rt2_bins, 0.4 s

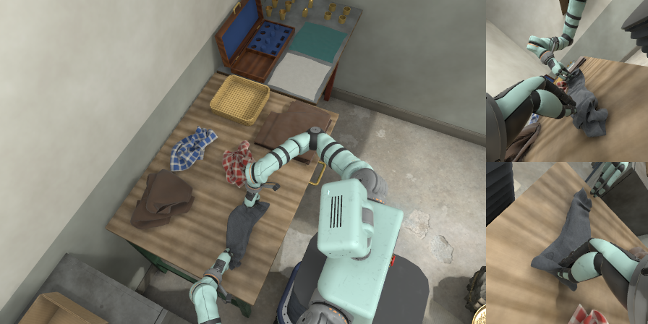R 448 -127 855, -9 -37 -93, 23 90 -38, 0, tips 12 32 105, 18 42 106, 4 43 106. L 441 114 857, 3 -47 -88, -7 88 -47, 0, tips 13 -34 105, 18 -44 106, 3 -44 106. Base. Camera 185 371 2148, 26 -43 -86, -89 -45 -5

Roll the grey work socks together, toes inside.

0 128 128 128 128 128 128 254 128 128 128 128 128 128 128 128 128 126 119 104 128 128 128 255 131 102 113 126 145 118 129 137 123 128 128 128
